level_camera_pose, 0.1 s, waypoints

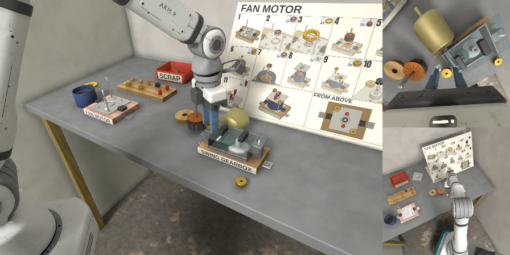R 23 384 578, 0 100 -1, 40 -1 -91, 34. Base. Camera 461, -4 56 83, 100 8 0
R506596394500600499540499409034 B500500500

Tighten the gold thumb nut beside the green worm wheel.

R506596394500600499541499409014 B499500500
